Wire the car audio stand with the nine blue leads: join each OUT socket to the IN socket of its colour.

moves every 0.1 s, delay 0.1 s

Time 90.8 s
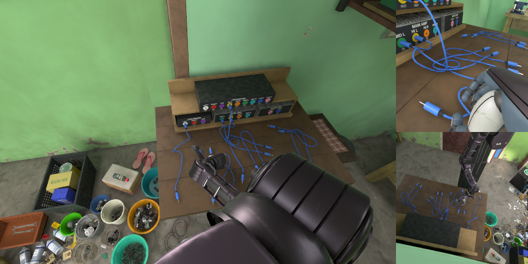C554 R517677345486584553597500525010t514523590i514556592m505537563r491534556l482533550e542626265 E459554

R496501510496499499500
R493503520491499498500
R492505525489499497500e480501526
R492508523490498497500e477501522
R494512514493498498500
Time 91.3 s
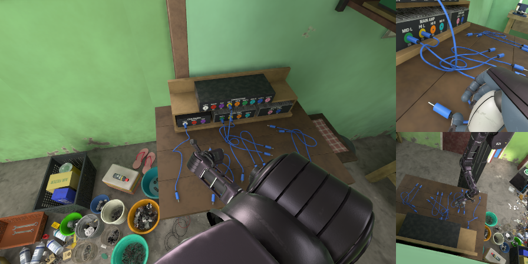C554 R514679352488589543596500527010t514523590i514556592m505537563r491534556l482533550e534626274 E459554

R497515505
R500514499
R500511499
R499506499
hold
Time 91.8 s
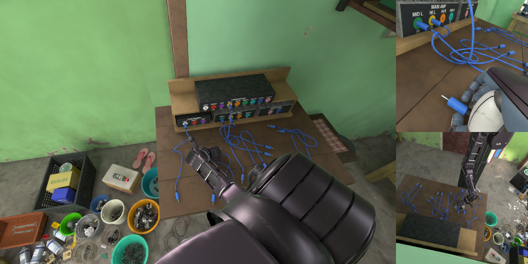C554 R514686354488591539596500528010t514523590i514556592m505537563r491534556l482533550e531626276 E459554

hold
hold
Rt500504500i500495500
hold
Rt500504500
Ri501495500
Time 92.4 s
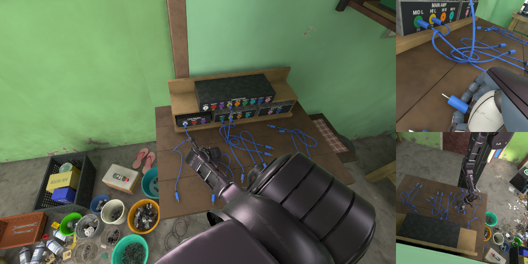C554 R513686354488591539596500528005t515527590i515552592m505537563r491534556l482533550e531626276 E459554

Ri501495500
Rt500497500i500499500
Rt500502498i500497497m500500499r500500499l501500499
Rt501508496i501492495m501500497r500500497l501500498
Rt501513494i502489494
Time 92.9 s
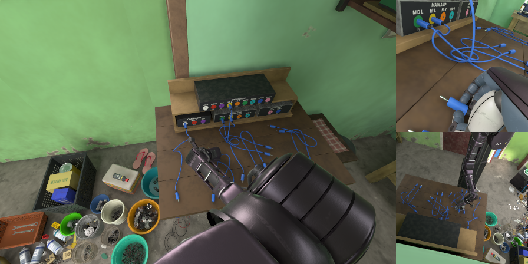C554 R513686354488591539596500528003t515528589i515548590m505537561r491534555l482533549e531626276 E459554

Rt501507497i501494497m500500497l500500498
Rt501505499i501496499m500500497r500500498l500500498
Rr500500498
Rm500500497r500500498l501500498
Rr500500498
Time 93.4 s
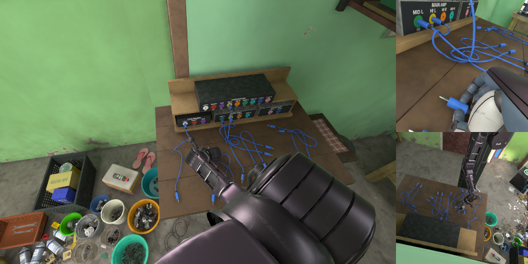C554 R513686354488591539596500528002t515528590i516548591m505537557r492533551l482533546e531626276 E459554

hold
Rm500500498r500500498l500500498
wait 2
R500496500m500501498r500501498l500501499
R499489501
R497480504499501501500
R494473510499502504500
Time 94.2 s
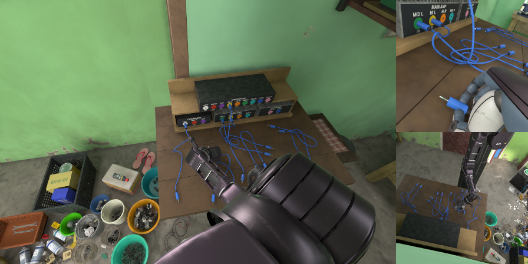C554 R513683355488591539596500528002t515528590i516548591m505538553r492534548l482534543e532626276 E459554

R489471520498503508500e489498511
R484472530497504511500e476496518
R479478533496505515500e469494523
R476483530495507520500r500501499l500501500e472492525
R475493520495508524500t501506497i500494497
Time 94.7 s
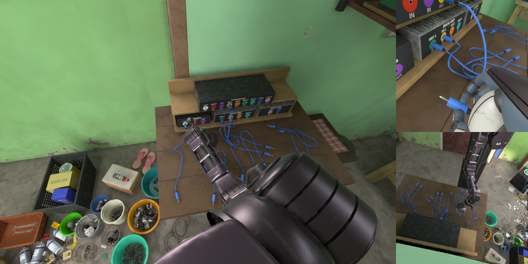C554 R506670367473590536596520520002t515528590i516548591m505538553r492534548l482534543e521624285 E459554

R477506506496508525500t501508496i501493496
R482515505497507520500t501509496i501492496r500501500
R488517516t502510495i502491495
R493514526500501503500t502509496i502492496
R495509525t502510495i502491495
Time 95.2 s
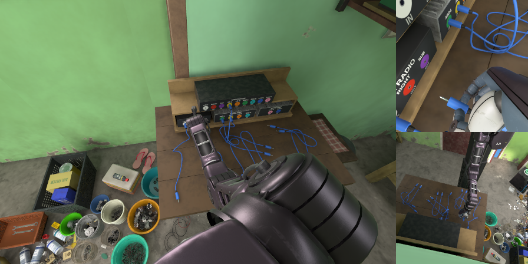C554 R496675375451580535586550509002t515529590i516548591m505538553r492535547l482535543e515619294 E459554

R497503517500500500500t501511494i501489494
hold
R500498500t501509496i499491495
Rt502505498i496495497r499501499l500500499
Rt503504498i497496498
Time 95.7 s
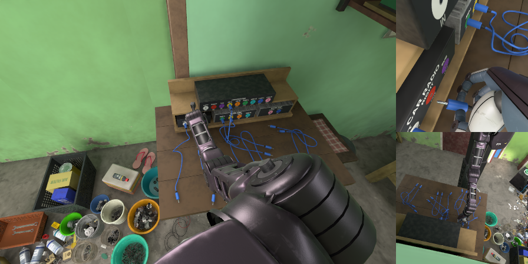C554 R495676381450580535586550509001t514529589i520547591m505538553r492536547l482535543e514617299 E459554

Ri500496498
hold
hold
R497500503502499500500
R495501507504499500500
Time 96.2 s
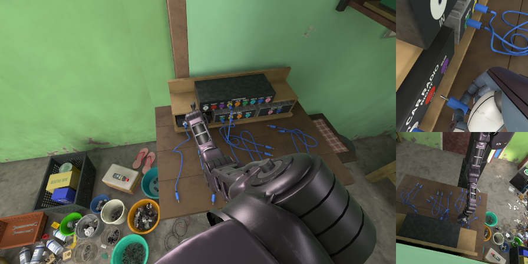C554 R495676381450580535586550509002t516528590i515548591m505538553r491536546l481535542e514617299 E459554

R496501508
R498500505
R499498503
R499497500
R499496499
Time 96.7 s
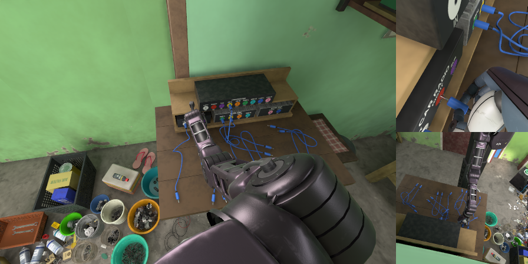C554 R494677384450578537586549511002t516528590i515548591m505538553r491536546l481535542e513615301 E459554

R499497499
R499499501
R499500502
hold
Ri501495498
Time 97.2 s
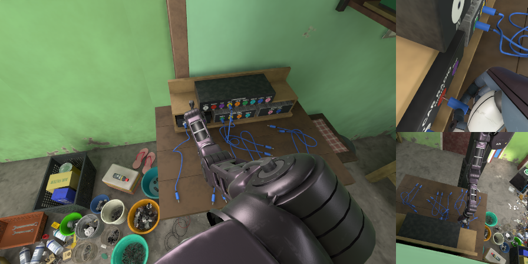C554 R494676385450578537586550511002t515528590i515548591m505538553r491536546l481535542e512615302 E459554

Rt501507497i501494497
Rt501508496i501492496
Rt501510496
R500499501503500501500t502516492i503486491m500500501r500500501l501500501
R500499502507501501500t503522486i505480485
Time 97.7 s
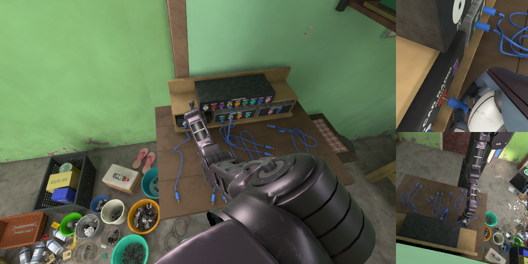C554 R494676385450578538586550512001t515529589i515548591m505538553r491536547l481535542e513615301 E459554

R500498502510503502500
R500498503512503502500t504522486i505478484
R499498506510503502500i505478483m500500499
R498497510t504522485r500500499
R497497512t504523484i506477482
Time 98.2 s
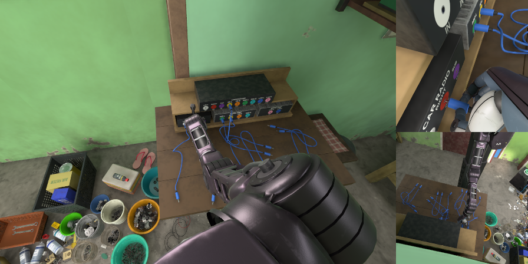C554 R494676387450570550585550515000t514530590i515548592m505538553r491536547l482535543e513617298 E459554

R497496513
R496496513
R496497512
R498498507
R500498501
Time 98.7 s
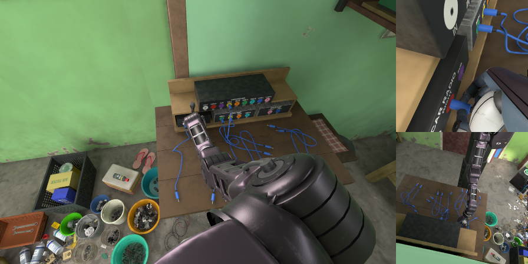C554 R493676390450570551585550515000t512531589i515549592m505538553r491536547l482535543e512615302 E459554

R500498499
R500498499
R500498499
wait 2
R499498501t506523483i506476481
R499497502
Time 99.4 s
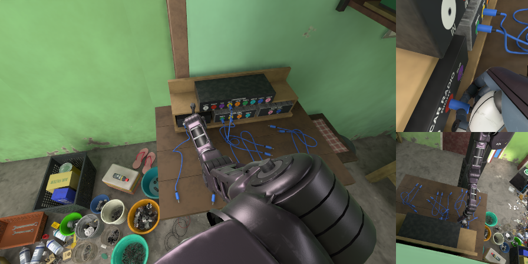C554 R494676388450570551585550515000t513531590i515549592m505538553r491536547l482535543e513617298 E459554

R498497504
R497497506
R496496509
R496496513
R497497513
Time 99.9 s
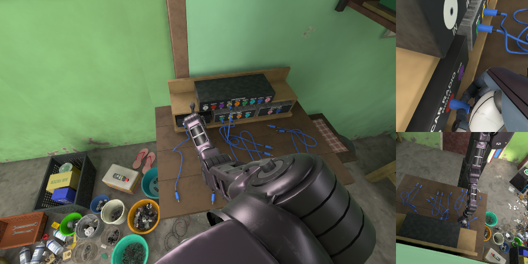C554 R493676390450570550585550515000t512531589i515549592m505538553r491536547l482535543e512615302 E459554

R497497511
R499497505
R500498500
R500498499
R500498499
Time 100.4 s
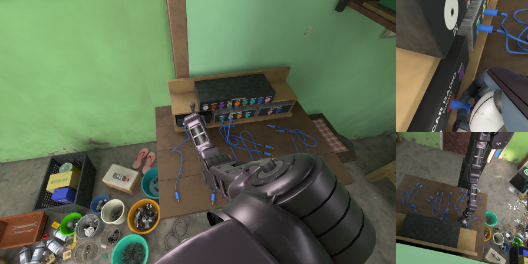C554 R494676389450570551585550515000t513531589i515549592m505538553r491536547l482535543e513616299 E459554

hold
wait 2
Rt504517490i504481487m500500502r500500501l500499501
Rt502504498i501495496m500500505r500499503l500499503
Rt501494500i499505499m500498507r501497506l501497505
Rt501492501i499507500m500499506r500498507l501498505
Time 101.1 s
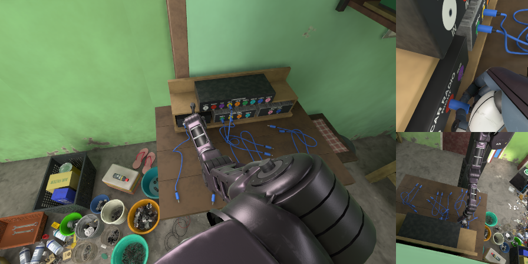C554 R494676388450570551585550515002t513529590i515550592m505537557r492535550l482534546e513616299 E459554

Rt501492501i499507500r500499506
Rt501496501i500504500m500500503r500501505l500500502
Rt500499500i500501500m500500502r500500504
Rt500501500i500499500
hold
Rm500501501
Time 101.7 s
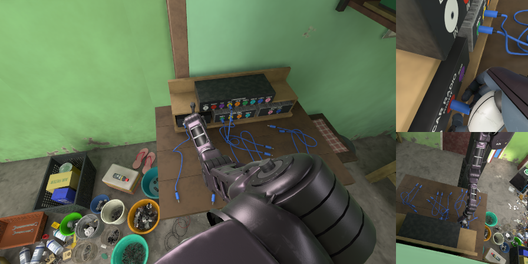C554 R494675389450570551585550516010t514523591i514556592m505536562r492533557l482533550e513616299 E459554

hold
R500499498r500501500
R505491491500498500500m499500501e512508489
R511482482501496500500e529514479
R514478470501488500500r500500499e544517471
R515481462501480499500e550514468
R513488463501472497500e551508472
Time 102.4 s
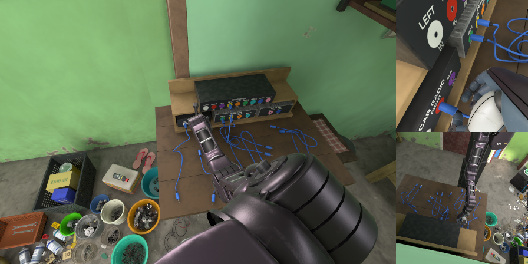C554 R498669380445570546583549525010t514523591i514556592m505537563r492534557l482533550e528623288 E459554

R511493468502467496500r500500499e552500481
R509497473502465496500e553493489
R509499475503464496500
R509499477504464496500
R509500477505463496500
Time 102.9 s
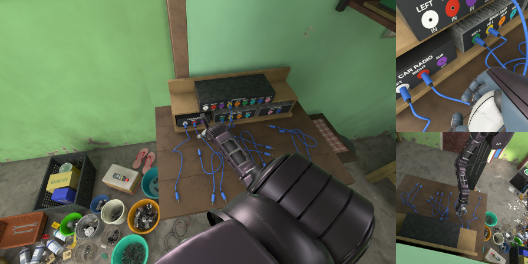C554 R502667365433573516563543565010t514523591i514556592m505537563r492534556l482533550e548621282 E459554

R508500477505463497500
R507500478505464498500
R507500478506465498500
R507501479506465499500
R507501478506464500500
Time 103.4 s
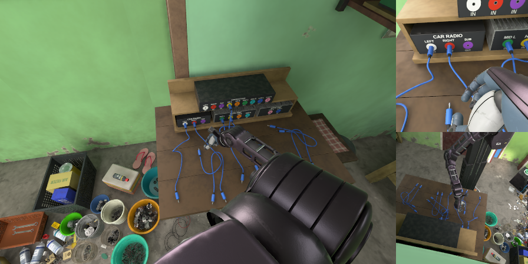C554 R507667351440577478507532595010t514523591i514556592m505537563r492534556l482533550e572606287 E459554

R507501479506465500500
R506501478506465501500
R506501478506464502500
R505501477505464503500
R505501476505464503500
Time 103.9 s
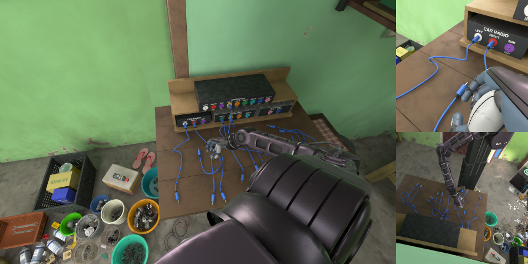C554 R511668339461580455450522584010t514523591i514556592m505537563r492534556l482533550e577596294 E459554

R505502476505464504500
R505502477505464504500
R505503476504463505500
R505503475503464505500
R505504475502464505500
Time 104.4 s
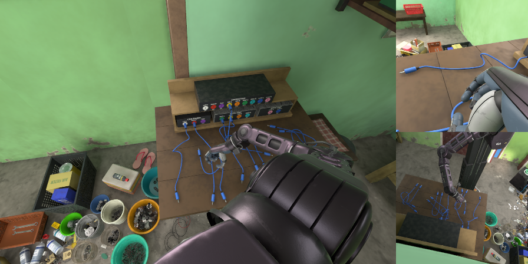C554 R515670327487582445408511538010t514523591i514556592m505537563r492534556l482533550e573599296 E459554

R505506476502465505500e488502512
R505508477501467505500e488499516
R505510479500470505500e487497518
R504513484500476504500e485500515
R502515489500483503500e485503511
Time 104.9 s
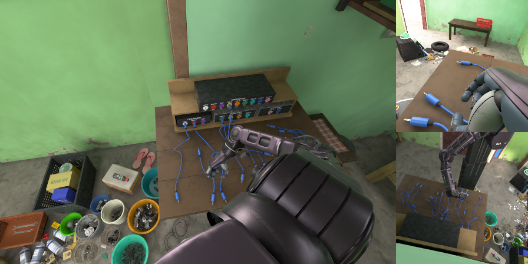C554 R519674315511584446402502482010t514523591i514556592m505537563r492534556l482533550e567599303 E459554

R500511493500491501500
hold
R500500499500500500500
hold
hold
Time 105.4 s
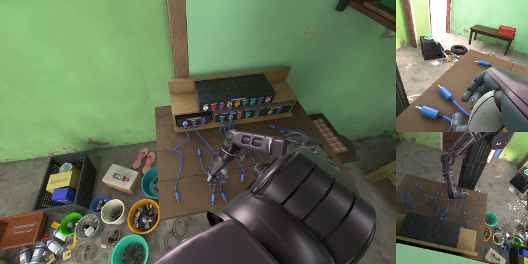C554 R519677313516584448404500471010t514523591i514556592m505537563r492534556l482533550e564600304 E459554

R504501490504499501500
R508503480508498502500
R511505474510498503500
R511507476510498503500
R507511485507498502500
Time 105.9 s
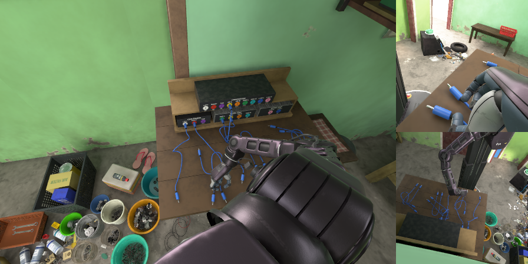C554 R522679307515588456405500469010t514523591i514556592m505537563r492534556l482533550e571598300 E459554

R502515493
R499516498
R499512500
R499506500
hold
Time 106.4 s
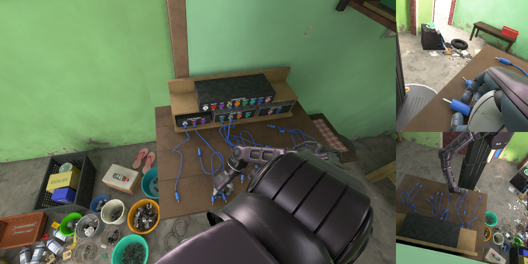C554 R524686303514591461405500467010t514523591i514556592m505537563r492534556l482533550e572600297 E459554

Rm501500500
hold
hold
hold
hold
R499501500
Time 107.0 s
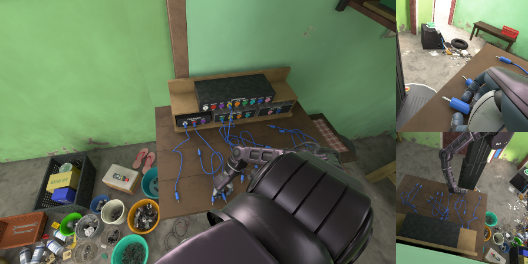C554 R524686303514591461406500467010t514524590i514556592m506537563r492534556l482533550e571600297 E459554

hold
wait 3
Rt500499500
hold
hold
hold
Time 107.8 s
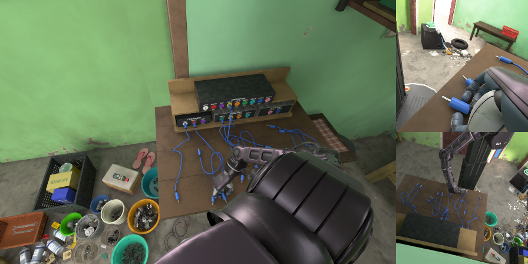C554 R524686304514591461406500467010t515523590i514555591m506537563r492534556l482533550e571600297 E459554

Rt500504501i501495501
Rt500504500
Rt500504500
Ri500495500
Rt499502500i500495500
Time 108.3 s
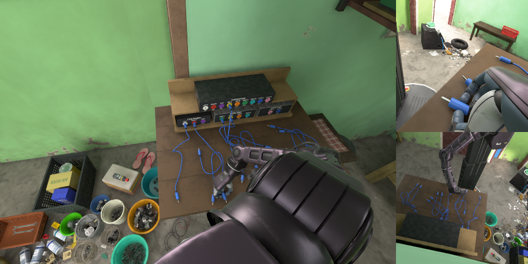C554 R524686304514591461406500467004t515527590i515551592m506537563r492534556l482533550e571600297 E459554

Rt500498500i500499500
Rt500503498i501496497m500500499r500500499
Rt501509495i502492494m500500497r500500497l500500498
Rt501512494i502489493l501500498
Rt501507497i501493497m500500497
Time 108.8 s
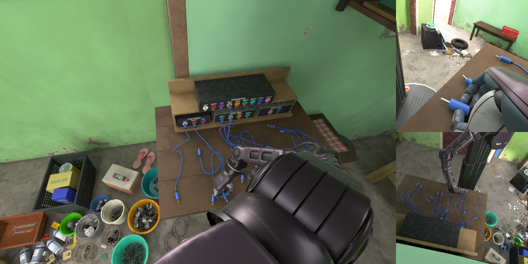C554 R524686303514591461406500467001t515528589i517548590m506537560r492534553l482533548e571600297 E459554

Rt501504499i500495499m500500497r500500498l501501498
Rr500500498l500500498
Rm500500497r500500498l500500498
Rr500500498l500500498
hold
Rm500500498r500500498l500501498
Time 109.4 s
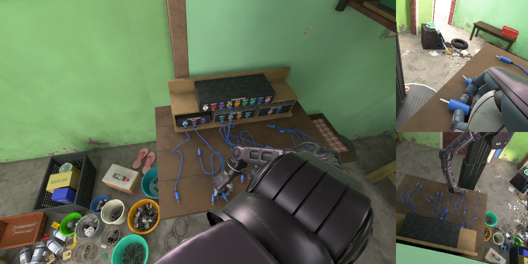C554 R524686303514591461406500467002t515528590i516548592m506537556r492534550l482533545e571600297 E459554

R499499500500501500500
R499491502500503500500
R498483504501507499500m500501498r500501499l500501499
R498479509501514498500
R496479515501522497500
R495481520500528496500i500495497r499501499e515478503
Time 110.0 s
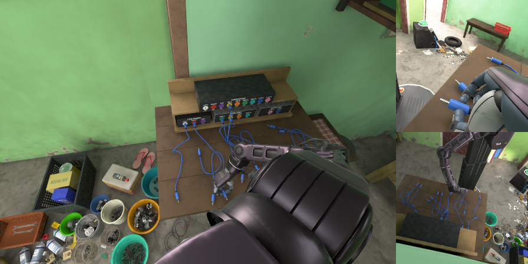C554 R524679306510591461402502481003t515528590i516548592m506538553r492534548l482535543e577594297 E459554

R495484521500532495500
R495488522499533495500
R494490523499534495500r500501499
R494492523499533495500t501507497i501494496
R494493522498532495500t501506498i501494497
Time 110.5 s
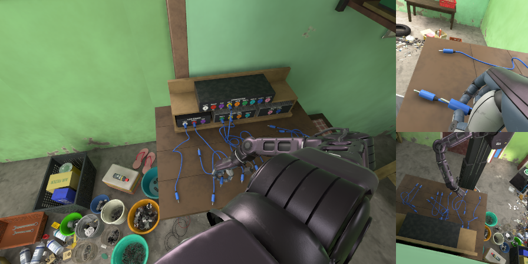C554 R521673318494591458408511537003t515528590i515548591m506538553r491536547l482535543e582584300 E459554

R495495520498530496500t501505498i501495497
R495496518498528496500t501506498
R495496516497526497500t500505498
R494495516497525498500
R494496516497526498500
